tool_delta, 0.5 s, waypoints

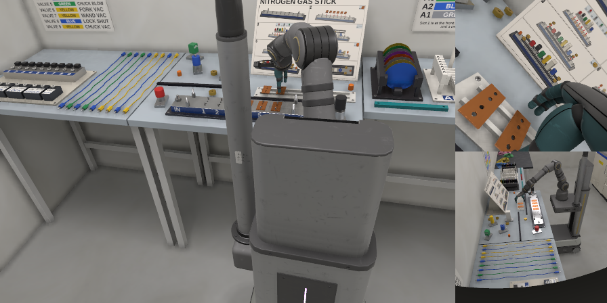R 139 620 1163, 1 100 2, 27 -2 96, 66, tips 13 0 104, 18 79 105, 3 78 105. Base. Camera 1509, -6 62 79, 100 9 0

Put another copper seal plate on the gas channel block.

R500499520500500500501t500499500i500500500m500500500 B500500500
